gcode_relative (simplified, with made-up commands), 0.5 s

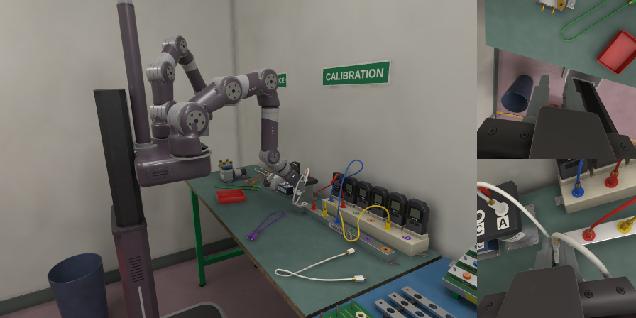R 532 -125 114, 69 3 -73, -5 -99 -9, 12. L 294 397 303, 0 0 -100, 10 -99 0, 23. Base. Camera -150 -1020 533, 40 88 -25, 91 -42 -5

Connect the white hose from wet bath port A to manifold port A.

T1 G91 G1 X12.8 Y5.6 Z-29.2 A-4.6 B2.5 C10.6 S0.0
T2 G91 G1 X0.1 Y-0.4 Z0.1
